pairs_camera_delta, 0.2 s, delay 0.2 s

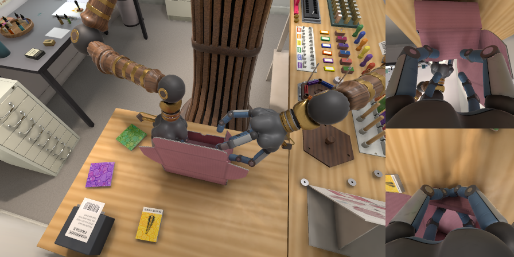R -93 93 766, -11 74 66, 84 -28 46, 10, tips 0 -10 175, 9 -1 173, -5 19 169, -14 8 172. L 112 46 631, -74 34 58, 38 92 -6, 75, tips 0 47 179, 47 0 179, 0 -47 179, -47 0 179. Base. Camera 728, -5 -53 -85

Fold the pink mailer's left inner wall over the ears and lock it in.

R: position x=+0 y=+2 z=+4 rotation rx=+0.3 ry=-0.2 rz=+0.1 grip=-10 thumb thumb_x=+0 thumb_y=+24 thumb_z=-19 index index_x=-31 index_y=-3 index_z=-24 middle middle_x=+6 middle_y=-18 middle_z=-12 ring ring_x=+29 ring_y=-9 ring_z=-24 | L: position x=-41 y=+3 z=+26 rotation rx=-1.2 ry=-0.9 rz=-1.0 thumb thumb_x=+0 thumb_y=+0 thumb_z=+0 index index_x=-1 index_y=-1 index_z=+0 middle middle_x=+0 middle_y=+0 middle_z=+0 ring ring_x=+0 ring_y=+0 ring_z=+0 | base forward=+0 left=+0 turn_left=+0.0
